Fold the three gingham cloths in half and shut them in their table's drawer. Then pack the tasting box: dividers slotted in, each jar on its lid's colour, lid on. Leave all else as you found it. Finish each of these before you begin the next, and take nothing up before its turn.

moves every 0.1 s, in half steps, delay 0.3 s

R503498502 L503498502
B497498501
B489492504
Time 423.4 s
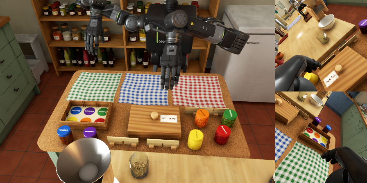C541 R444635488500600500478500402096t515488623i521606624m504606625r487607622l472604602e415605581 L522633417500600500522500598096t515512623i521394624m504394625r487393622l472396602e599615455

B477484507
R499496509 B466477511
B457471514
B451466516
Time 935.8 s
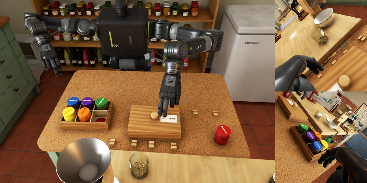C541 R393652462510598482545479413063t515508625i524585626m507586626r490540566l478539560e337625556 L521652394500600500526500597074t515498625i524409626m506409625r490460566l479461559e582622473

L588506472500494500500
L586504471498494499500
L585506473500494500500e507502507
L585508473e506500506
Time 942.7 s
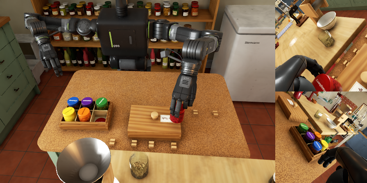C541 R393652462510598482545479413063t515508625i524585626m507586626r490540566l478539560e337626556 L528646386500600500540500592045t515485625i524425626m506424625r490457556l478458551e579622471

L422496520499512502500
L421496521499512502500
L422498520500512500500
L420496518500512500500
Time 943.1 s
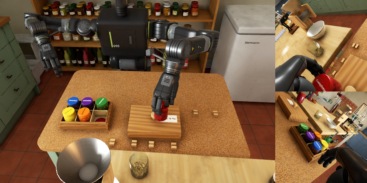C541 R393652462510598482545479413063t515508625i524585626m507586626r490540566l478539560e337626556 L513646389500600500547500588045t515485625i524425626m506424625r490457556l478458551e574620467

L420496518500512500500
L419496520499510502500e458488481
L421496521500510500500
L419496520500512500500
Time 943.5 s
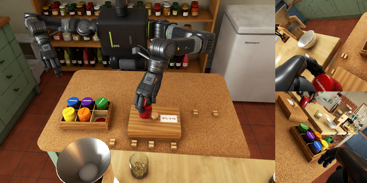C541 R393652462510598482545479413063t515508625i524585626m507586626r490540566l478539560e337625556 L497646392500600500554500584045t515485625i524425626m506424625r490457556l478458551e568620463

L416500521500512500500
L415502520499512502500
L414502521499512502500
L416502521499512502500e440492483
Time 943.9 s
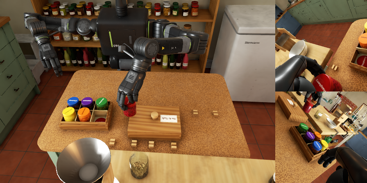C541 R393652462510598482545479413063t515508625i524585626m507586626r490540566l478539560e337625557 L482646396501600500560500580045t515485625i524425626m506424625r490457556l478458551e559618460

L419502520500512500500
L425504519500510500500
L432512519
L441520515499504502500
